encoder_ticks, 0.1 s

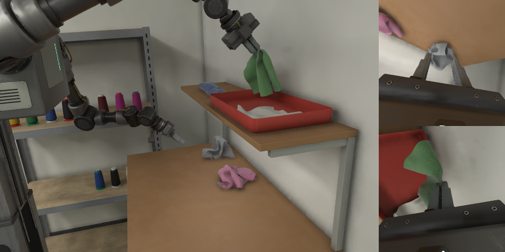R joints 116 5 -118 60 -58 0 60, 786 -120 539, 66 -1 -75, 75 -2 66, 3. L joints 7 25 -20 100 -11 -54 -125, 574 293 122, 71 -1 -71, -17 97 -18, 44. Torso joints 944. Base. Camera 358 -959 592, 20 93 -30, 97 -23 -7
3367,2109,711,2734,1389,2045,2727,3,2125,2336,1818,3181,1924,1431,624,44,944,0,0,2048

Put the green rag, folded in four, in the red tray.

3351,2103,703,2708,1407,2039,2712,3,2124,2337,1819,3183,1924,1431,625,44,944,0,0,2048
